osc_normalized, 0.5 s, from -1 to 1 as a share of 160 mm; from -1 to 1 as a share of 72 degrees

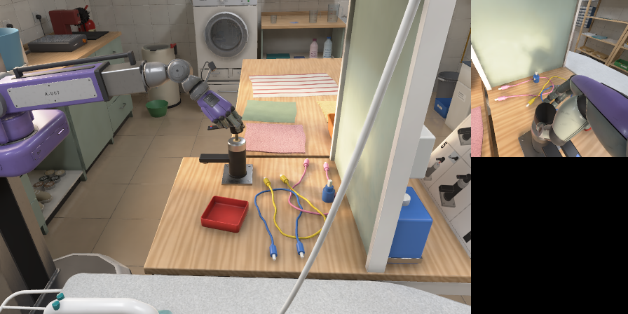R 782 7 192, 41 31 -86, 60 -80 0, 35, tips 15 20 122, 24 70 123, 6 70 122, -8 29 66, -17 30 57. Base. Camera 847 -997 670, -6 86 -51, 100 5 -3

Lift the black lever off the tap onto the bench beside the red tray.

[-0.041, -0.092, 0.034, -0.005, 0.021, -0.007, 0.57, 0.000, 0.000, 0.000, 0.000, 0.000, 0.000, 0.000, 0.000, 0.000, 0.000, 0.000, 0.000, 0.000, 0.000, 0.000, 0.000, 0.000, 0.000]
